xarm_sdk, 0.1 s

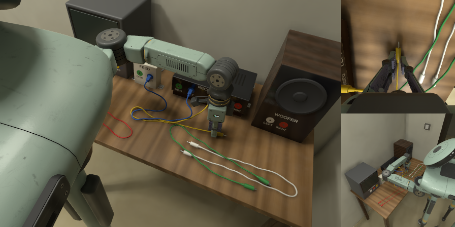R 488 -390 802, -1 -11 -99, -100 7 0, 11. Base. Camera -38 -296 1447, 66 8 -75, 19 -98 6
arm.set_servo_cartesian([488.1, -389.8, 802.3, -179.9, -6.2, -94.0])
arm.set_gripper_position(81)
base.move(0.0, 0.0, 0.0)

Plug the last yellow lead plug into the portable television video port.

arm.set_servo_cartesian([475.5, -381.6, 826.9, -179.9, -6.1, -87.0])
arm.set_gripper_position(0)
